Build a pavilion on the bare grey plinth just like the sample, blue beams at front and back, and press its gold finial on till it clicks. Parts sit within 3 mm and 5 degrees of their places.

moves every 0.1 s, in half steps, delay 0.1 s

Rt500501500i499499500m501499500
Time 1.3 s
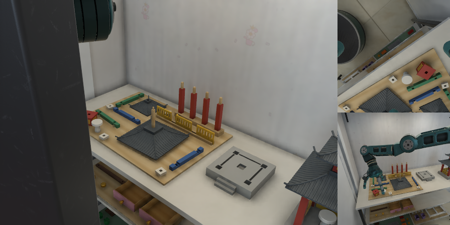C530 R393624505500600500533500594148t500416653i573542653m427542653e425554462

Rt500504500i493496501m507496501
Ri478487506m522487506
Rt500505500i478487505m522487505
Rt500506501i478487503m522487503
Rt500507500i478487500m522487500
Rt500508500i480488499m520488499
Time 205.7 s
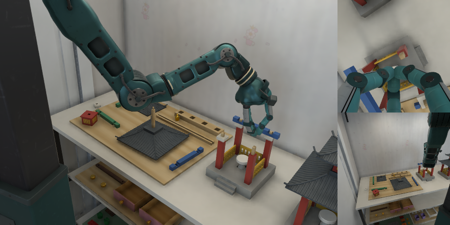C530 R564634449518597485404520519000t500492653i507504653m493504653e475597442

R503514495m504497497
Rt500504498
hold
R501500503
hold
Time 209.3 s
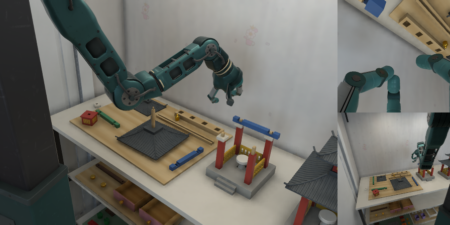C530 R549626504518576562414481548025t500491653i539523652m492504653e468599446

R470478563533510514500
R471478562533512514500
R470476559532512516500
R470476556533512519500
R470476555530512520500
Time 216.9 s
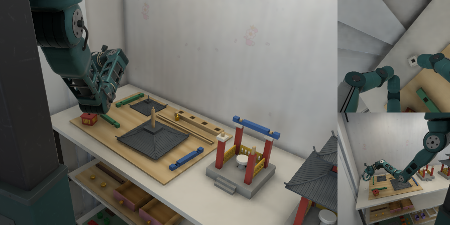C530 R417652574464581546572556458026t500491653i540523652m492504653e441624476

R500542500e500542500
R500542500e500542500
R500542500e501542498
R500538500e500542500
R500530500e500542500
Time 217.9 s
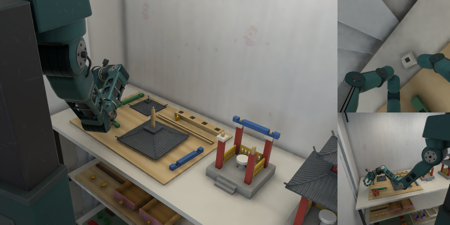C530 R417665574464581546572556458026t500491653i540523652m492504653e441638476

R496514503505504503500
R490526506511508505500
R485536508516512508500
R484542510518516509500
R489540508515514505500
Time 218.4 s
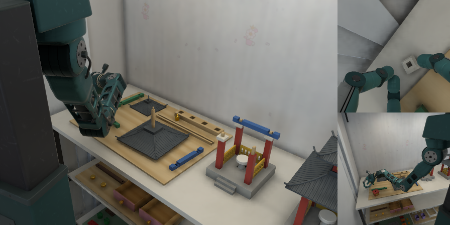C530 R415672576464574557565564458026t500491653i540523652m492504653e439642470

R495532506510508503500
R496528503
R498526499502502501500
R500524500
R500524500
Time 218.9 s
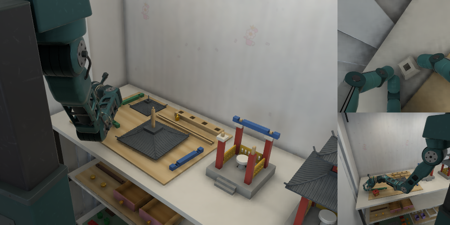C530 R414680577466570562562567459026t500491653i540523652m492504653e438643469

R504516502
R505508503
hold
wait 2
Rt500505500i496498501m504498500
hold
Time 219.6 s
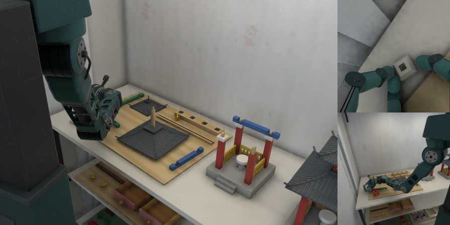C530 R415681578466570562562567459024t500491653i538522652m492504653e439642470

Rm504498499
Ri496498500
Ri495497500
hold
Ri495497500
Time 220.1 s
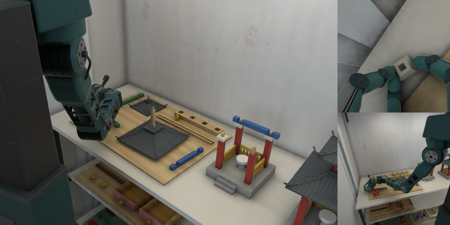C530 R415681578466570563562567459019t500493654i534520653m493504654e439642470

Rt500506497i497498499m507496496
Rt500507497i496498499m508496496
Rm507496496
R498498499t500506497
R500488500t500505497
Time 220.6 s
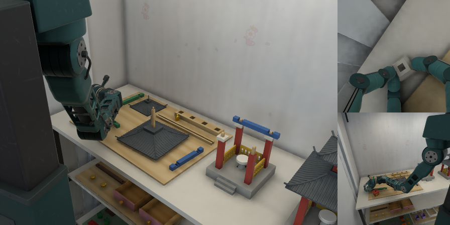C530 R415682578466570562562567459017t500494654i532519652m493504654e439642470

R502476501
R502472501m507496496
R500472500t500504497m506496496
R500472500
R500478500
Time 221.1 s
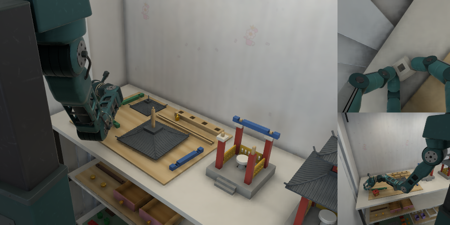C530 R415676578466570562562567459018t500494653i532519652m493504654e439643469

hold
Rm505497497
Rt500504498
hold
Rt500503498
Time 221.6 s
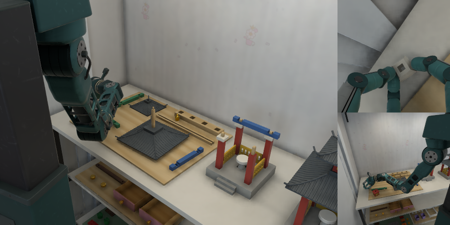C530 R415673578466570562562567459018t500494653i532518652m493504654e439643469

hold
hold
Rm505497497
hold
Rt500503498
R502498501
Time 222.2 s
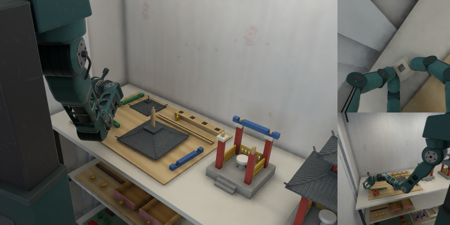C530 R415673578466570562562567459018t500493652i532518652m493504653e439643469

R503492499500494496500m504498497
R506486496501488489500
R512486495503484481500
R515488492503478477500
R516490490504476475500i497498499
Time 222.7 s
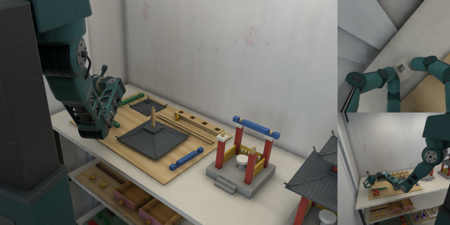C530 R417671577467574559574559468018t500493652i532518652m493504653e440641471

R517492493504476473500t500502498
R515496492504476473500
R515496492506474474500
R515496492506474474500
R516498490504476473500
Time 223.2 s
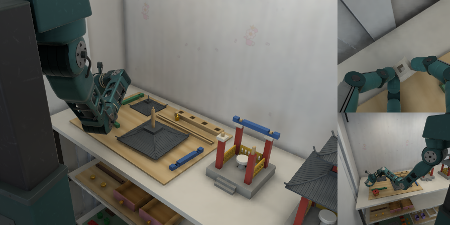C530 R422669574473578557592539491018t500493651i532518652m493504652e442639475

R515498492507476472500
R515500492507476472500
R515500492506476474500
R515500492506478474500
R515500492507478472500
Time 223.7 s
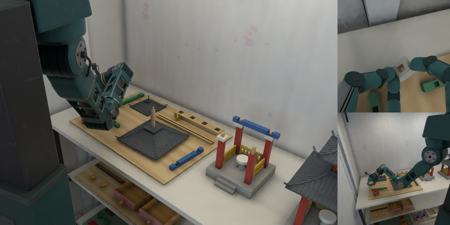C530 R426669572480580557598514513018t500493651i532518652m493504652e443637477

R514500489507476472500
R514500489507476472500
R515500492507478472500
R515500492507478472500
R513500491507478472500
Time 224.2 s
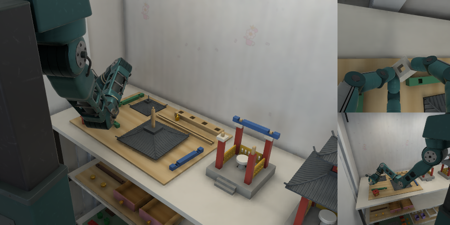C530 R430669570489579560593487535018t500493651i532518652m493504652e443637478

R513500491505478471500
R513500491505478471500
R515500492507478472500
R516502490507480472500
R516502490505480471500
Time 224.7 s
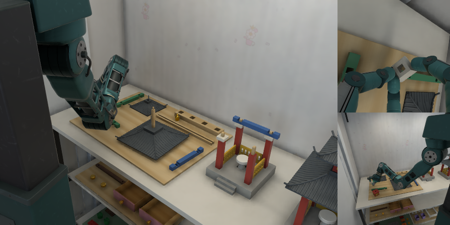C530 R434670567496577563579464550018t500493651i532518652m493504652e442637477

R514502489505478471500
R513500491505478471500
R513500491505480471500
R516500490504480470500
R516502490504478470500t500502499
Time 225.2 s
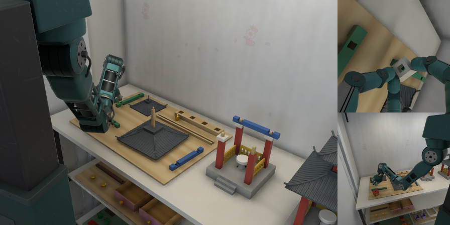C530 R438670565503574567555443560018t500493651i532518652m493504652e440639475

R516502490504478470500
R515502492504480470500
R515500492502480470500
R516500490501478471500m503498498
R516502490501478471500
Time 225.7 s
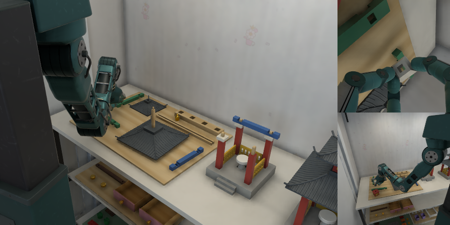C530 R444670562509570571520429567018t500493651i532518652m493504652e437641472

R516504490499478470500
R515504492498478472500
R515506492498478472500
R513508491497478474500
R513512493497482479500
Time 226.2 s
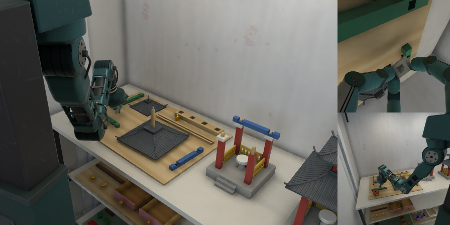C530 R447671560512568572490428569018t500493651i532518652m492504652e436643469

R509520496497490487500
R504526497496496494500
R501516498m504498498
R500506500500500500500
hold
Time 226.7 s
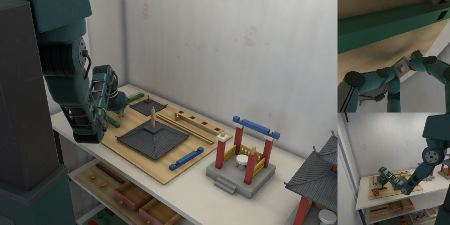C530 R449676559512569572479431570018t500493651i532518652m492504652e436644467

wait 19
Rt500503499
hold
hold
hold
Rt500502499
hold
hold
hold
hold
R500504504496500503500
R503510508495500506500
R503512508495500506500
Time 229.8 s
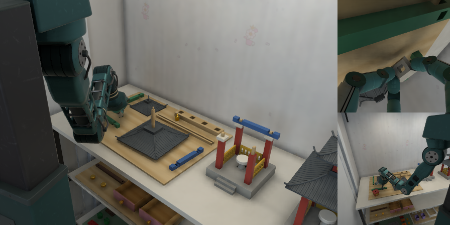C530 R449676560512569571480432570018t500493651i532518652m492504652e436643468

R501510507495500506500
R502506505
R502506501
R500506500
R498506499
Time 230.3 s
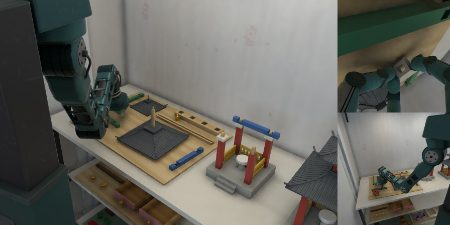C530 R449678561509572569482433572018t500493651i532518652m492504652e437642471

hold
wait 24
Rm503498498
hold
hold
R501502498
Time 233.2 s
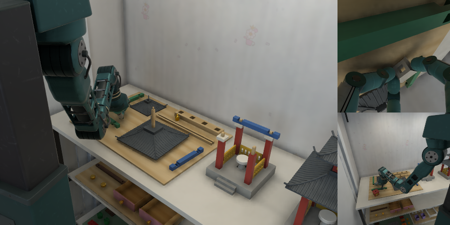C530 R449679561509572569482433572018t500493651i532518652m492505652e437642470

R500502496
R499502493
R499502493t500501499
R499502493t500493500i501500501m495503501
R498502495t500497500i497498501m498501501
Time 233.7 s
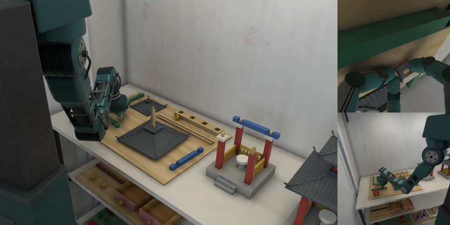C530 R449680559509572569482433572018t500492651i529517652m492505652e437643469

Rt500497501
Rt500496502i496498500
Rt500497502i495497500m502499500
Rt500498502m503498500
Rt500499502i496497500m503498500
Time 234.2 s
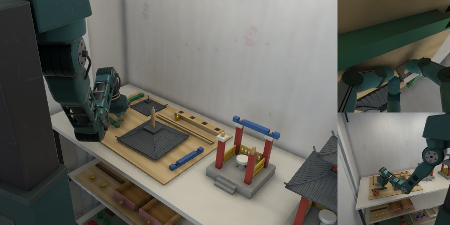C530 R449680559509572569482433572015t500492651i525514653m491505653e437643468

Rt500500502i495497500m503498500
R500502500t500501501
Rt500502501i495497500
Ri495497500m503498499
Ri495497500
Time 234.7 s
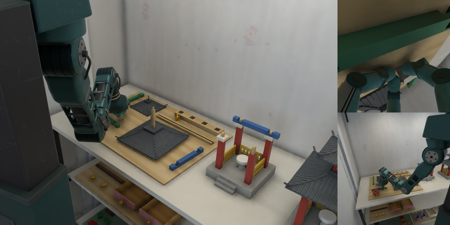C530 R449680559509572569482433572008t500494652i518510653m492505654e437643468

R498500499i495497500
R497494496i495497500
R499482497i495497500
R500470500i495497499
R500464500i495497499
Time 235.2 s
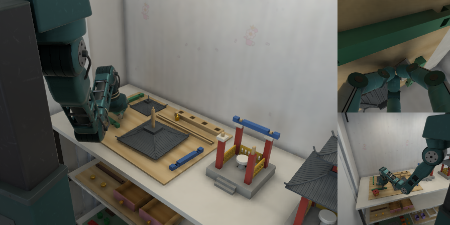C530 R449677558509572569482433572002t500493653i511506653m492505654e437643468

R500468500504502502500i495497500
R500476504510508503500
R500484504513516506500t500501499i498499499m504498498
R499488506512522513500t500504497i495497496m507496495
R500490509509528518500
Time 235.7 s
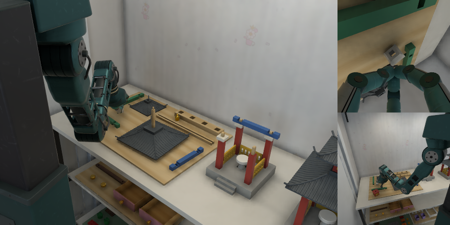C530 R449670559513567573494427568000t500493653i508504653m493504654e437643468

R501494512507530521500m507496496
R500496513504530522500
R500496513503530521500
R499496511502530523500
R499496511500528522500
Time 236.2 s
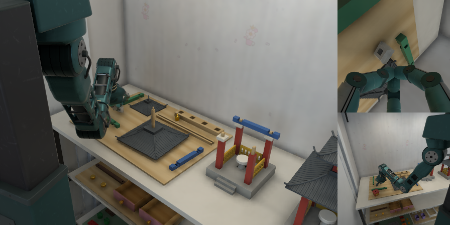C530 R449669562520568571528427562000t500493652i507504652m493504654e438641471

R501496512499528524500m506497497
R501498512496528525500
R501498512495528524500
R499498511495526524500
R499498511493526523500
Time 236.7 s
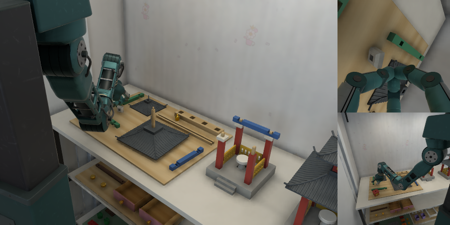C530 R449668565522575563559439553000t500493652i507504652m493504654e440638477

R501498512493528523500
R501498512491528522500
R501498512488526523500t500503499
R500498513488526523500t500503498
R501498512489528521500
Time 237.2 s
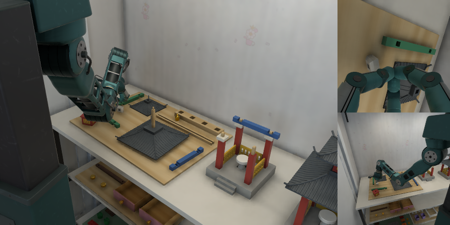C530 R449668568519585549582458539000t500493652i507504652m493504654e443632484

R502500510487528521500m505497497
R501500512485526521500i496498498
R501502512485526521500
R501504512484526519500
R502504510486524515500
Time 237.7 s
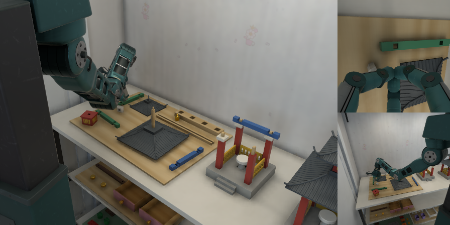C530 R449669570514593534595478522000t500493652i507504652m493504653e445626490

R503506508487518512500
R500512504489510508500
R499522502
R500528500
R501528498500500500500
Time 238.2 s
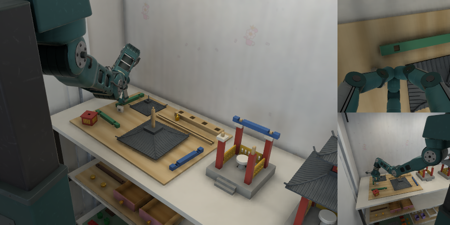C530 R449674572510597524598487513000t500493652i507504652m493504653e448619495

R500520496
R497510492t500503499
R496502491
R494498490
R496498489t500503498
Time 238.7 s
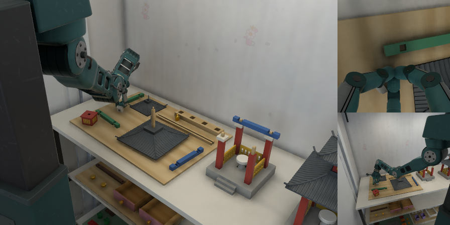C530 R448676570510597524598487513000t500493652i507504652m493504653e447622494

R496500489
R497500492t500502498
R496498494
R496488494
R497470496
